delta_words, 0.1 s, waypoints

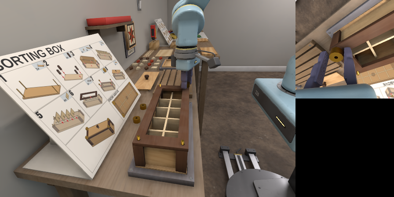R 108 211 497, 0 100 0, -57 -1 -82, 32. Base. Camera 297, -3 46 89, 100 7 0

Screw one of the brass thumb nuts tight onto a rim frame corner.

R right 10 near 2 ccw 41 B500500500
